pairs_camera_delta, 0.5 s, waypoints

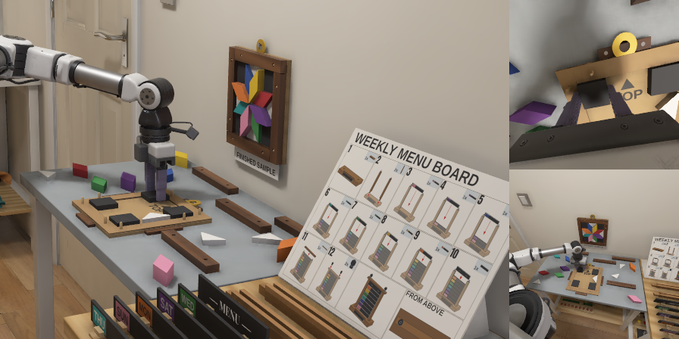R -223 50 1902, -3 96 27, 50 25 -83, 48. Base. Camera 598, 4 -96 -27

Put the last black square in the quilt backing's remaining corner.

position x=+0 y=+3 z=+1 rotation rx=+0.0 ry=+0.5 rz=+0.2 grip=+15 | base forward=+0 left=+0 turn_left=+0.0
